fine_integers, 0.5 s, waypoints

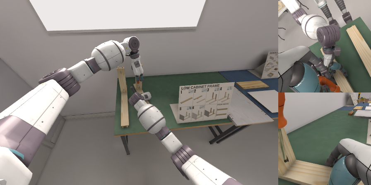R 752 -13 820, 50 21 -84, 38 -93 -1, 34, tips 22 20 153, 22 94 155, 9 55 79. L 765 35 1051, 39 -5 -92, 84 43 33, 11, tips 19 -43 152, 36 -77 155, 8 -73 154. Base. Head 2 46. Camera 125 3 1538, 69 3 -72, 4 -100 0
75228,-1295,82000,-28517,-5552,-8447,3399,2173,2045,15319,2175,9417,15460,873,5550,7899,76498,3511,105060,14848,23353,2354,1147,1909,-4311,15219,3551,-7654,15484,806,-7340,15431,0,0,0,364,8016

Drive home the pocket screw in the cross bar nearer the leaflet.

75216,-1275,81884,-28511,-5553,-8427,1892,2268,4944,14721,2593,6540,14748,855,5472,7963,77298,1712,105347,822,27917,877,0,2729,-6389,14524,3058,-5754,14783,838,-6652,15176,6,6,3,369,8016
